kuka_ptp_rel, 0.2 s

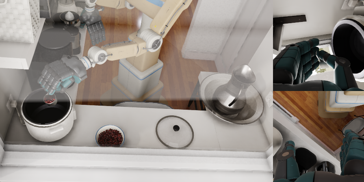R joints -10 -5 124 -5 -115 -96, 306 -243 42, 0 0 -100, 0 100 0, 156, tips 0 -96 181, 43 93 184, 14 93 184, -14 93 184, -43 93 184. L joints 37 5 67 -12 -22 14, 857 194 277, 99 -2 -17, -16 10 -98, 0, tips 0 11 177, 43 -8 183, 14 -8 183, -14 -8 183, -43 -8 183. Torso joints 734. Camera 1168 918 1166, -51 -40 -76, -72 69 12

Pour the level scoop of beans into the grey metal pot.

L: PTP_REL {A1 0.27, A2 0.17, A3 -0.38, A4 1.41, A5 -0.11, A6 12.01}
